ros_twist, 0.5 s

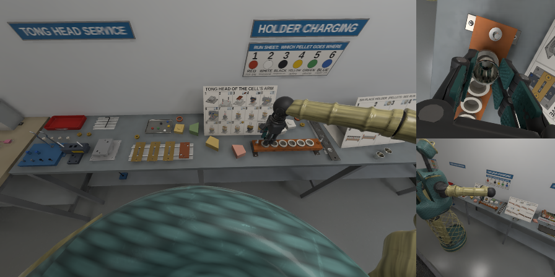R 676 -187 954, -1 -1 -100, 97 26 -1, 33. Base. Camera 121 16 1637, 57 14 -81, 23 -97 0

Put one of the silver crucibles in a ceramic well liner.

twist: {linear: {x: 0.000, y: -0.003, z: -0.023}, angular: {x: 0.00, y: 0.00, z: 0.00}}
gripper: {position: 0.029}
cmd_vel: {linear: {x: 0.000, y: 0.000}, angular: {z: 0.000}}
